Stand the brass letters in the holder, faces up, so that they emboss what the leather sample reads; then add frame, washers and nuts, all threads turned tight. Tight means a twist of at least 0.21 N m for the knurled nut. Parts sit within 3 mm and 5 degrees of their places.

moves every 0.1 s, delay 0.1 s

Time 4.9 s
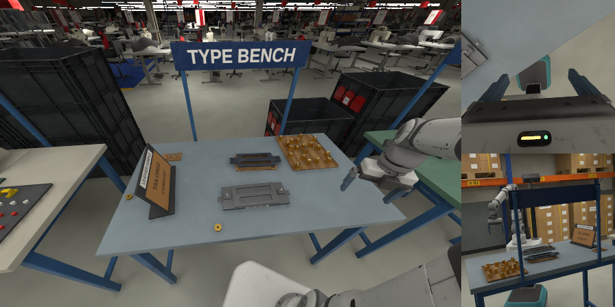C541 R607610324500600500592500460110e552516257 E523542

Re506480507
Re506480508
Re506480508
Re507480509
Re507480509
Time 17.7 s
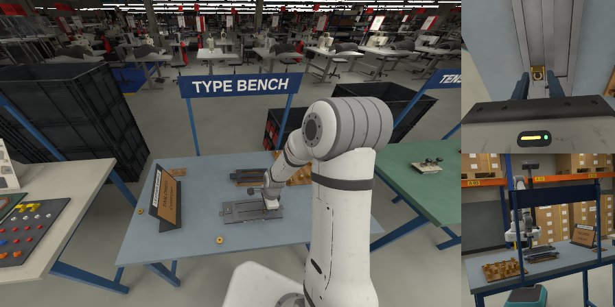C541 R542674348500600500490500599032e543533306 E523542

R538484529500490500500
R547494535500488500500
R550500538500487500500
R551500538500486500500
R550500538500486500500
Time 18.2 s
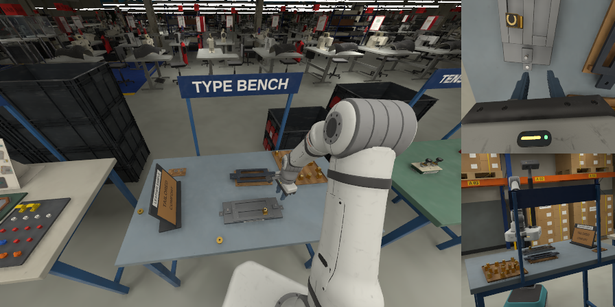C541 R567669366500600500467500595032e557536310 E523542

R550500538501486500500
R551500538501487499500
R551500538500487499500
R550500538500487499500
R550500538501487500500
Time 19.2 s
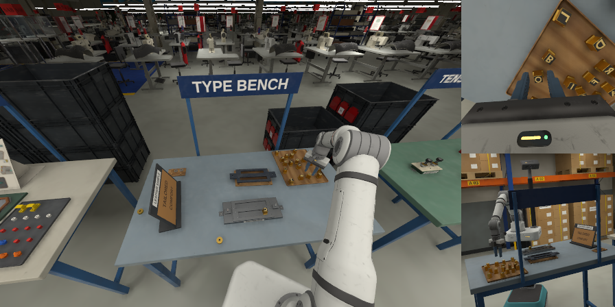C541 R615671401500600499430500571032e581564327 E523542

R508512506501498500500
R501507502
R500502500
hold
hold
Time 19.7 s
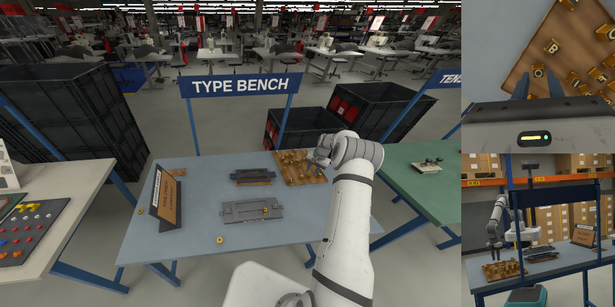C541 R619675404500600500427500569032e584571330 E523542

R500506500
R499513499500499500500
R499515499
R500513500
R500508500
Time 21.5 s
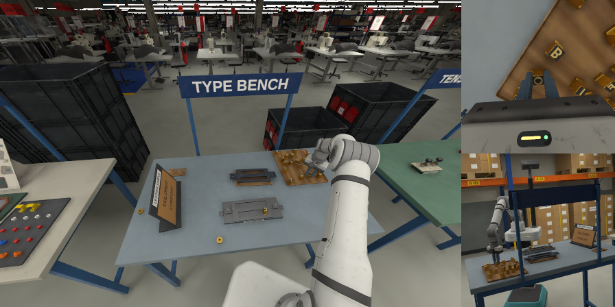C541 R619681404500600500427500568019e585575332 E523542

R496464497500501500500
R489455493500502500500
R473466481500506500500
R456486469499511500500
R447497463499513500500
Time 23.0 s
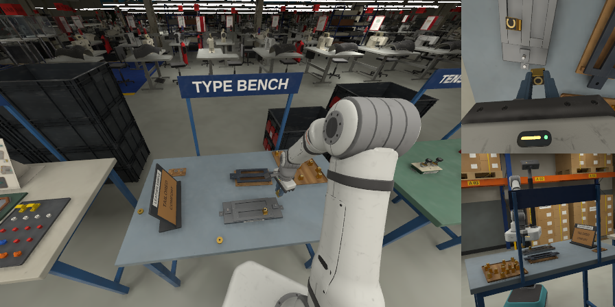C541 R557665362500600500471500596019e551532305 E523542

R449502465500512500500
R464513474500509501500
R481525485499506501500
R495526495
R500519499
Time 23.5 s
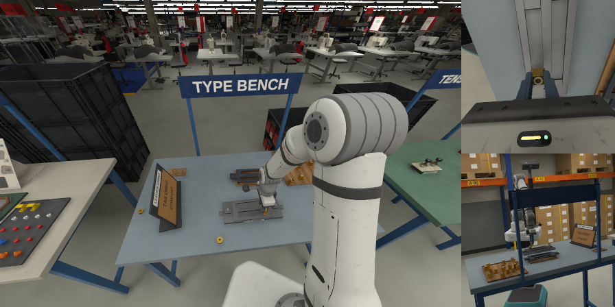C541 R535672347500600500490500599019e539532304 E523542

R501509500
hold
hold
hold
R501501500501500500500
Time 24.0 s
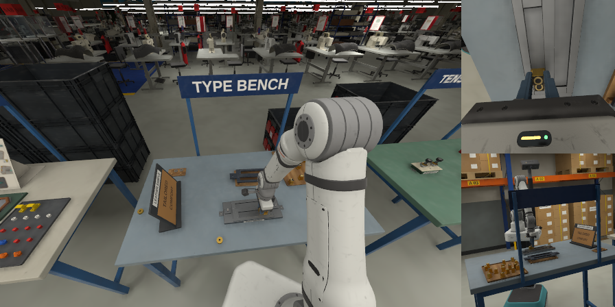C541 R536676347500600499490501599019e540533306 E523542

R501502500
R500504500
R500505500
R501505500
R502503500
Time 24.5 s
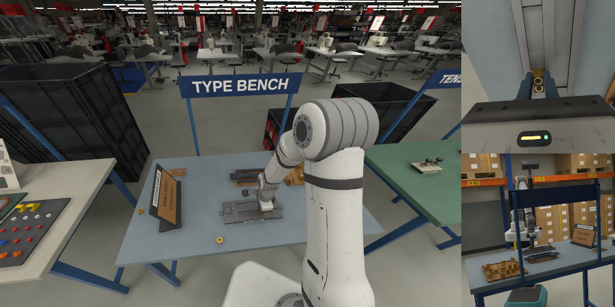C541 R536678347500600500490500599019e539534308 E523542

hold
hold
R500500500
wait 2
R500499500
R500499500500500500513
hold
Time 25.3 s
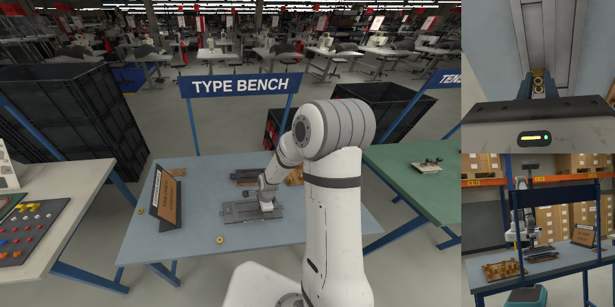C541 R536679347500600500490500599019e540535309 E523542

hold
hold
hold
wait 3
R500494500
R500486500
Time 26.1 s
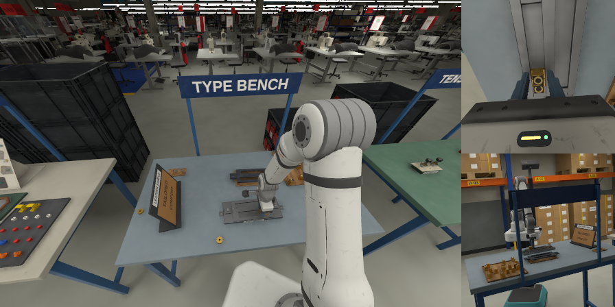C541 R536679347500600500490500599032e540535308 E523542

R500476500
R500470499
R500474499
R500483499
R500493501
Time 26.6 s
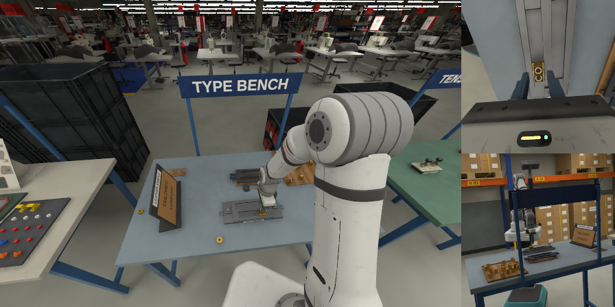C541 R536667347500600501490499599032e541528299 E523542

R500498501
hold
hold
B501500505
B505500518
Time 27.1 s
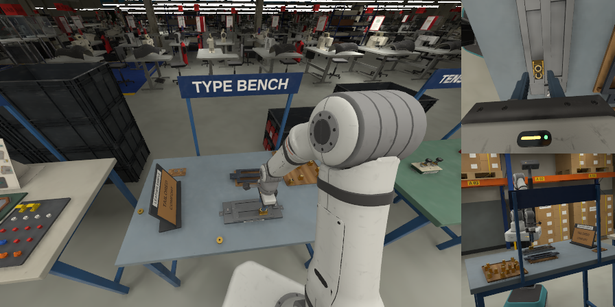C541 R536665347500600500490500599032e541528297 E523542

B511500538
R499500500 B516501559
B520501574
R499500500 B521502583
B520503579
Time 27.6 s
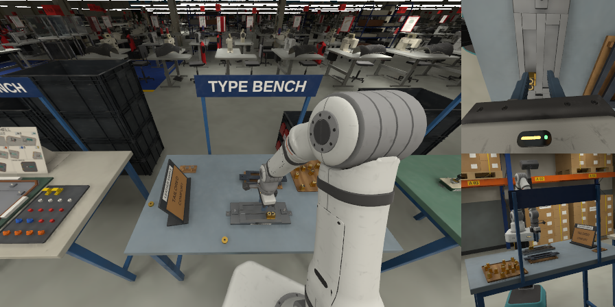C541 R536665347500600500490500599032e542528296 E523542

B515504568
B510505549
hold
hold
R502500499
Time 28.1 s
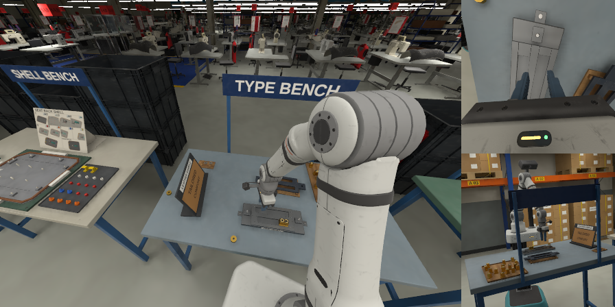C541 R536665347500600500490500599032e541527297 E523542

hold
hold
hold
hold
R507500501 B500500500
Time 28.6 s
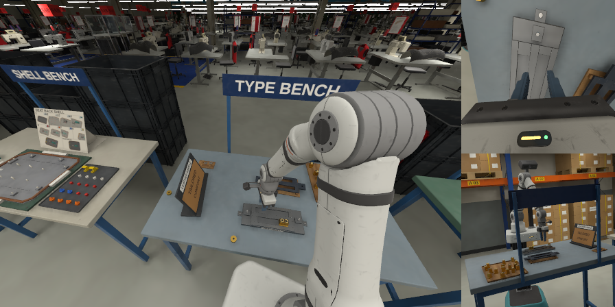C541 R536665347500600500490500599032e541528297 E523542

R517500504500501500500
R533501508
R547501509500502500500
R556501510500503500500
R560502512500503500500
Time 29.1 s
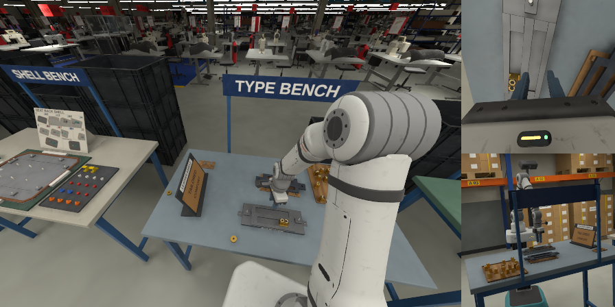C541 R552666350500600500492500600032e547528299 E523542

R561502513500502499500
R561501512500502499500
R561501512500503499500
R561501512
R561501513500502499500
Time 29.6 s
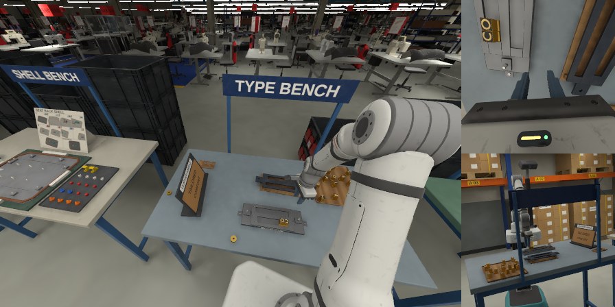C541 R584667356500600500497500600032e563533303 E523542

R561501513500503499500
R562502513500503500500
R561502512500503500500
R561501512
R561501512500502499500
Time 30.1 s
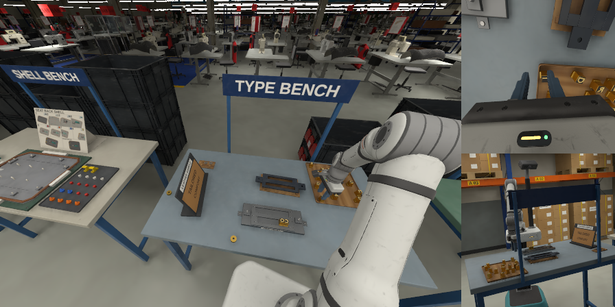C541 R616668362499600500502500600032e580541307 E523542

R561501513500503499500
R561502513501503499500
R561502513501503499500
R560501512
R560501512500502500500
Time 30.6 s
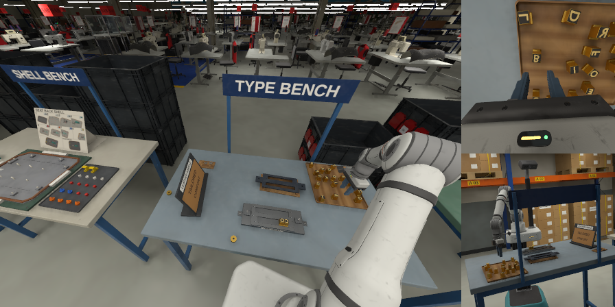C541 R649668368500600500507500600032e597555310 E523542

R559502512500503500500
R551507510
R539511508500502499500
R522513505
R508513503
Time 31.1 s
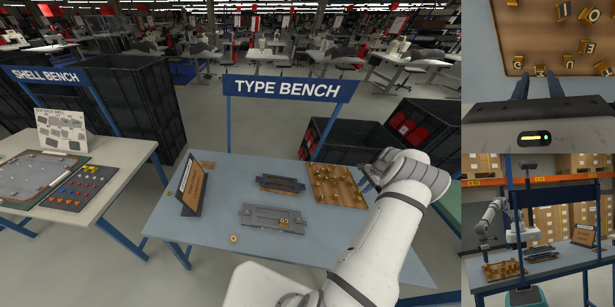C541 R675673373499600499510501599032e613579314 E523542

R501508501
hold
hold
R500499500
R500500500
R500506500
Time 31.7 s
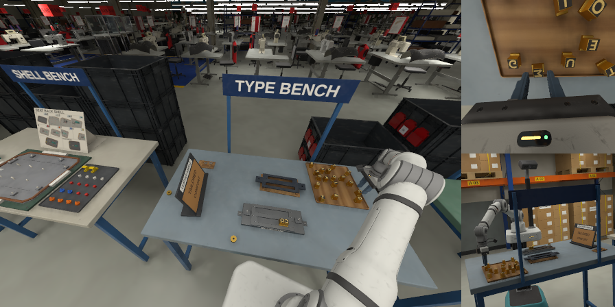C541 R675675373500600500510500599032e613580314 E523542

R499512499
R499514500
R499512500
R500508500
R500505499
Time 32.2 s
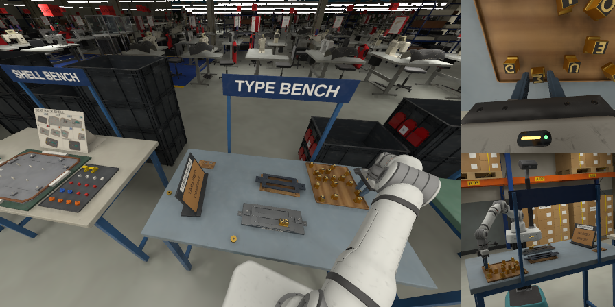C541 R675681373500600500511500599032e614583315 E523542

R500502500
hold
R500500500501500500468
hold
R500499499
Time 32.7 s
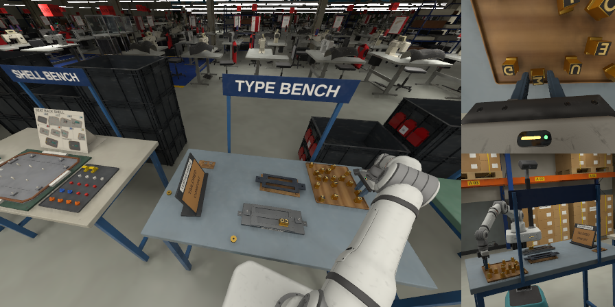C541 R675682373500600501510499599029e614583315 E523542

hold
hold
hold
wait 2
R500491500
R499481500
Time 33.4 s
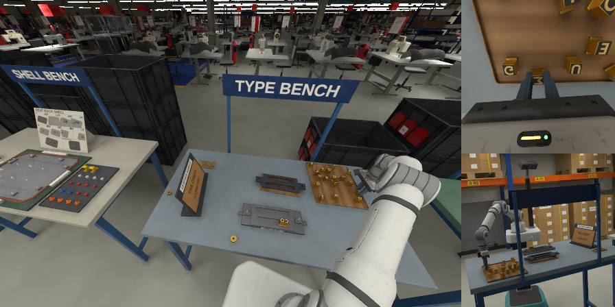C541 R675681373500600501511500599019e614583315 E523542

R496465498
R489455496
R469465490
R449485484
R439497481499501500500
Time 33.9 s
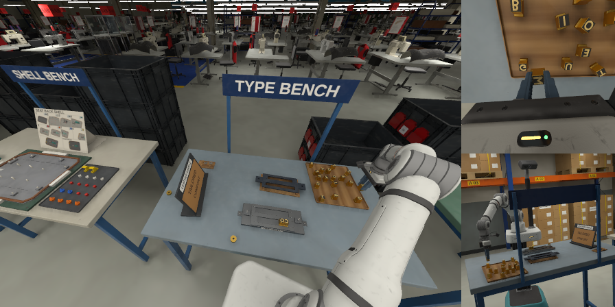C541 R666666371500600501511499599019e608569311 E523542

R439499480
R439500479
R438500479500501501500
R438499480
R439499480
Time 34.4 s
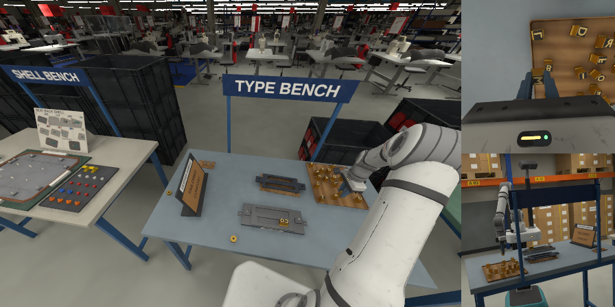C541 R634665361500600501512499599019e592547306 E523542

R439500480500501500500
R439500480
R439499480499501501500
R439499481499501501500
R439500481
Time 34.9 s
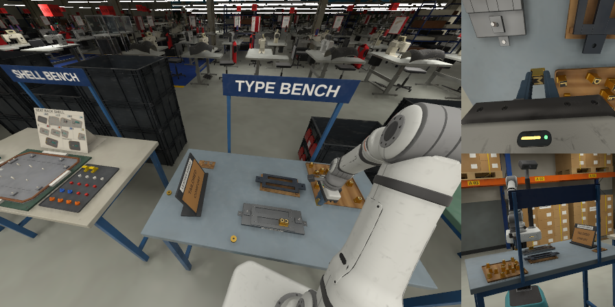C541 R602665350500600500514500599019e575534300 E523542

R439500480500501500500
R439499480
R439499480500501501500
R439500481
R442502482500501501500
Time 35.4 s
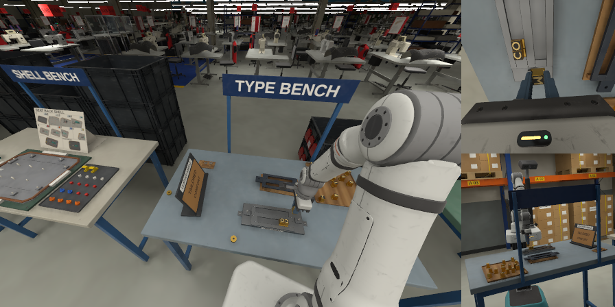C541 R569665340501600501516499599019e559527295 E523542

R454510485
R470518489
R487520494
R498516499
R501508500
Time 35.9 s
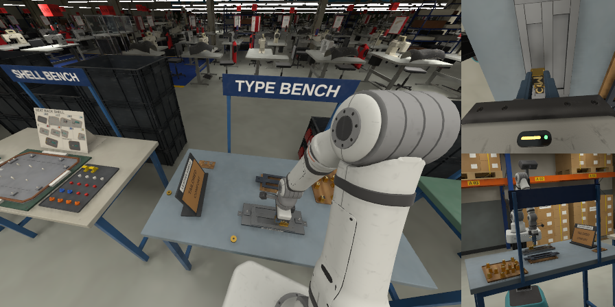C541 R552672334500600500516500599019e549527297 E523542

R501503500
hold
hold
R500504500
R501508500
R501507500
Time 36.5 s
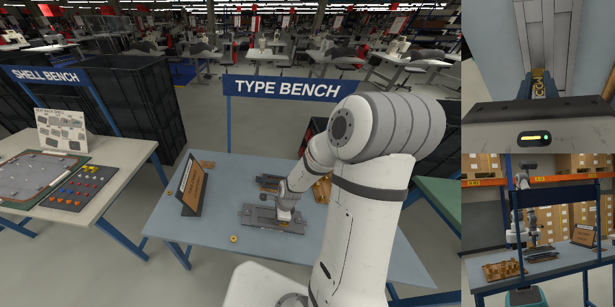C541 R553675335500600500516500599019e550530301 E523542

R500504500
R500504499
R500505499
R501505500
R502504499
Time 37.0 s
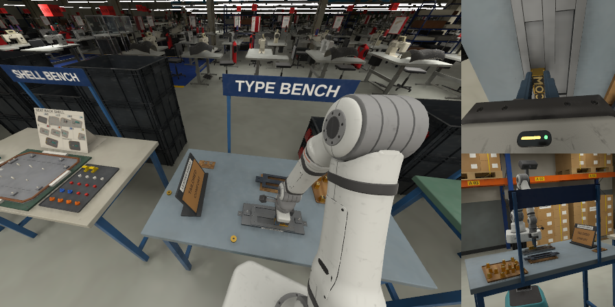C541 R553678335500600501516499599019e550531303 E523542

hold
hold
hold
R500500500500500500513
hold
hold
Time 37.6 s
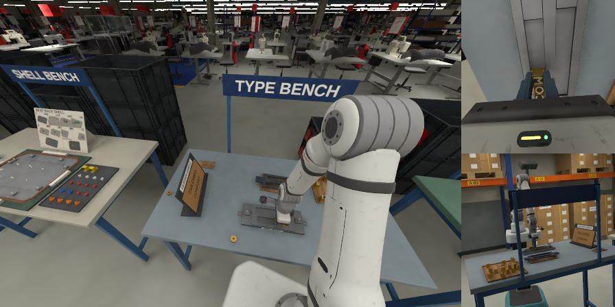C541 R553679334500600501517499599021e550532304 E523542

hold
hold
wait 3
R500492500
R502484501
R512477508
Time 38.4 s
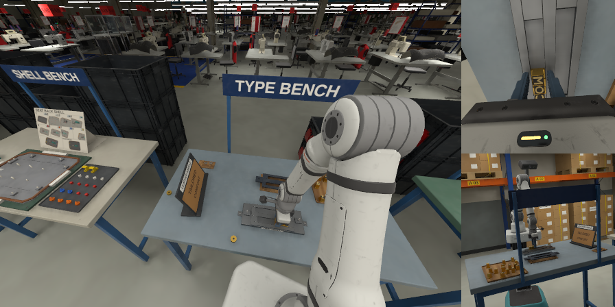C541 R553678334500600501517499599032e550531303 E523542

R525476518
R538484529
R547494534
R551500537
R551500538500501500500
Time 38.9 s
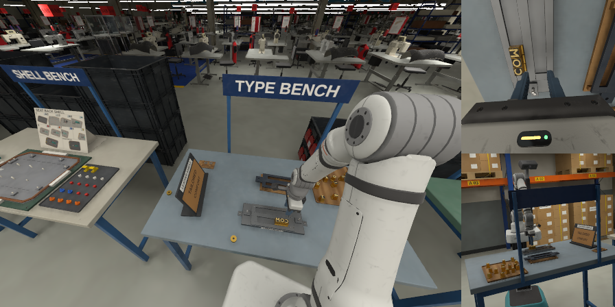C541 R568669345500600501517499599032e558529300 E523542

R550500537
R550500537
R551500537
R551499537500500499500
R551499537
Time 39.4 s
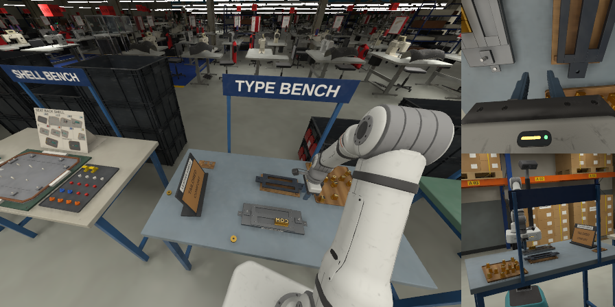C541 R595669364499600500517500598032e571539309 E523542

R550500538
R550500538
R551500537
R551500537
R549501536
